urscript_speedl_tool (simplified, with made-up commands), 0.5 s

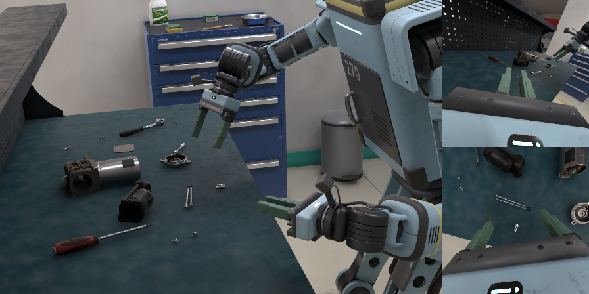R -67 549 1578, -40 88 -25, -55 -1 84, 100. L 65 541 1139, -81 -1 58, 58 0 81, 18. Base. Camera 697, -2 34 94, 100 5 0

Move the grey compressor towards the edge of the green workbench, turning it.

right: speedl(in_tool([0.145, 0.185, 0.118, -0.10, -0.01, 0.17]), a=5)
right: rq_move(23)
left: speedl(in_tool([0.000, 0.000, 0.000, 0.00, 0.00, 0.00]), a=5)
left: rq_move(213)
set_base([0.001, 0.000, 0.001])
